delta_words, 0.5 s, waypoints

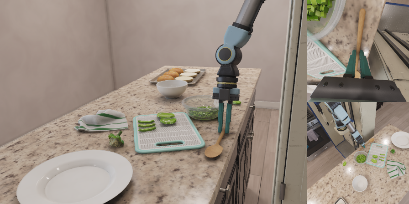R 214 380 846, -10 97 -24, 91 -1 -41, 11. Camera 393, -2 31 95, 100 5 0

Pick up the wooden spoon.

R right 4 up 54 away 6 tipaway 1 cw 1 tipright 1 close 10
